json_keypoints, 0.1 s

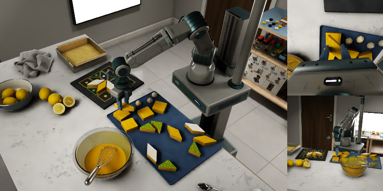R 591 75 82, 0 0 -100, -92 -40 0, 37. Base. Camera 975 954 1004, -36 -65 -67, -87 49 1
{"arm": {"points": [590.6, 74.7, 202.4, 617.0, 86.0, 82.4, 564.6, 63.4, 82.3]}, "base": [0.0, 0.0, 0.000]}

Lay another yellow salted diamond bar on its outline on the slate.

{"arm": {"points": [591.9, 19.4, 203.3, 617.4, 29.7, 83.3, 566.6, 8.8, 83.2]}}
